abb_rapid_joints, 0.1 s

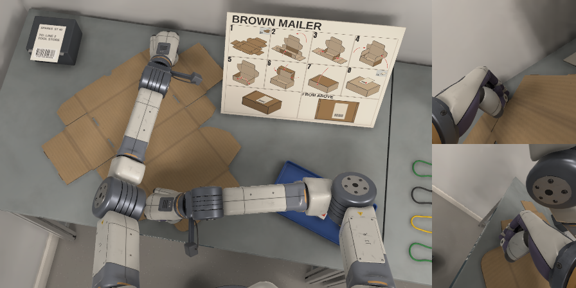R joints 60 7 -88 105 50 -55 17, 357 196 20, 2 10 -100, 14 98 10, 0, tips 21 44 80, 17 48 125, 6 44 74, -10 40 66, -22 38 60. L joints 57 10 -37 38 21 -27 17, 849 173 18, 41 -5 -91, -90 10 -42, 0, tips 21 -44 80, 17 -48 125, 6 -44 75, -10 -40 66, -22 -38 60. Torso joints 698. Camera 122 42 1245, 33 1 -94, 0 -100 -1
T_ROB_R: MoveAbsJ [60.4,7.1,-87.5,104.6,49.6,-54.6,16.7], vmax, fine, tool0;
T_ROB_R: g_MoveTo 0.0;
T_ROB_R: Set_thumb [21.0,44.0,80.4];
T_ROB_R: Set_index [17.1,48.1,124.6];
T_ROB_R: Set_middle [6.1,43.9,74.5];
T_ROB_R: Set_ring [-9.7,39.9,66.0];
T_ROB_R: Set_little [-22.2,38.4,59.8];
T_ROB_L: MoveAbsJ [57.2,9.8,-37.0,38.5,21.0,-27.3,16.5], vmax, fine, tool0;
T_ROB_L: g_MoveTo 0.0;
T_ROB_L: Set_thumb [21.3,-44.4,80.4];
T_ROB_L: Set_index [17.2,-47.8,124.5];
T_ROB_L: Set_middle [6.1,-43.9,74.5];
T_ROB_L: Set_ring [-10.2,-40.3,66.2];
T_ROB_L: Set_little [-22.4,-38.5,59.6];
Set_torso [698.4];

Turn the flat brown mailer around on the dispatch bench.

T_ROB_R: MoveAbsJ [59.6,7.3,-88.0,104.1,48.9,-53.8,16.3], vmax, fine, tool0;
T_ROB_R: Set_thumb [21.3,44.4,80.0];
T_ROB_R: Set_index [16.8,47.8,124.7];
T_ROB_R: Set_middle [6.0,43.6,74.6];
T_ROB_R: Set_ring [-9.7,39.9,65.9];
T_ROB_R: Set_little [-22.2,38.4,59.7];
T_ROB_L: MoveAbsJ [57.2,9.3,-37.0,36.7,21.1,-25.7,16.1], vmax, fine, tool0;
T_ROB_L: Set_thumb [21.2,-44.5,80.4];
T_ROB_L: Set_index [16.4,-48.0,124.9];
T_ROB_L: Set_middle [6.0,-43.6,74.7];
T_ROB_L: Set_little [-22.0,-38.3,60.1];
